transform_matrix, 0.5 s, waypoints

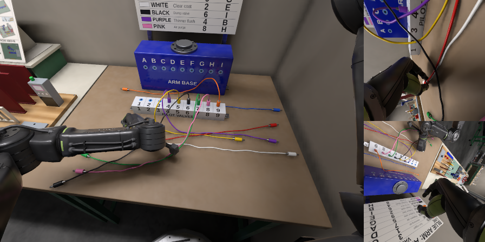R 634 -161 475, 80 -2 -60, -39 74 -54, 15, tips 15 26 124, 15 68 125, 6 44 74, -10 40 66, -21 39 60. L 483 137 18, 13 71 -70, -98 18 0, 1, tips 9 -31 124, 17 -51 126, 6 -44 64, -10 -41 57, -21 -41 52. Base. Head -8 49. Camera 101 -11 505, 65 -9 -75, -14 -99 0
right matrix: -0.453 -0.388 0.803 0.634 -0.667 0.745 -0.016 -0.161 -0.592 -0.542 -0.596 0.475; gripper: 0.015; thumb: 0.015 0.026 0.124; index: 0.015 0.068 0.125; middle: 0.006 0.044 0.074; ring: -0.010 0.040 0.066; little: -0.021 0.039 0.060
left matrix: -0.122 -0.984 0.131 0.483 -0.685 0.179 0.706 0.137 -0.719 -0.004 -0.695 0.018; gripper: 0.001; thumb: 0.009 -0.031 0.124; index: 0.017 -0.051 0.126; middle: 0.006 -0.044 0.064; ring: -0.010 -0.041 0.057; little: -0.021 -0.041 0.052
base: 0.000 0.000 0.000
head: -0.140 0.847

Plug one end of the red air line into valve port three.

right matrix: -0.453 -0.388 0.803 0.634 -0.667 0.744 -0.016 -0.161 -0.591 -0.543 -0.596 0.475; gripper: 0.014; thumb: 0.016 0.026 0.124; index: 0.015 0.067 0.125; middle: 0.006 0.043 0.073; ring: -0.010 0.041 0.066
left matrix: -0.122 -0.984 0.132 0.483 -0.684 0.179 0.707 0.136 -0.719 -0.004 -0.695 0.051; gripper: 0.000; thumb: 0.016 -0.048 0.120; index: 0.019 -0.036 0.120; middle: 0.006 -0.045 0.062; ring: -0.011 -0.043 0.055
